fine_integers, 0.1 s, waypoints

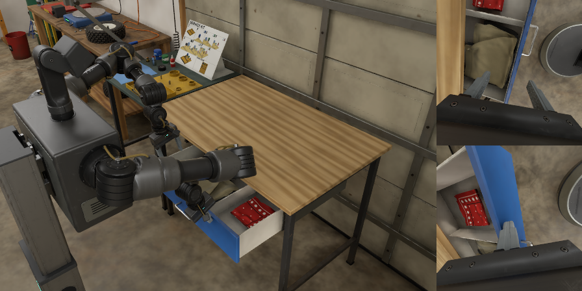R 444 -124 121, 40 0 -92, -92 0 -40, 0. L 465 147 283, 21 -7 -98, -98 1 -21, 79. Base. Camera -201 -1025 1226, 51 65 -56, 78 -63 -3
44355,-12405,12082,-19941,20045,-4160,0,46453,14693,28278,-21246,21577,-3049,7862,0,0,0

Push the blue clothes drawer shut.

47062,-12360,12146,-20065,20181,-4015,0,46488,14684,28197,-21391,21610,-3136,7862,-72,0,3
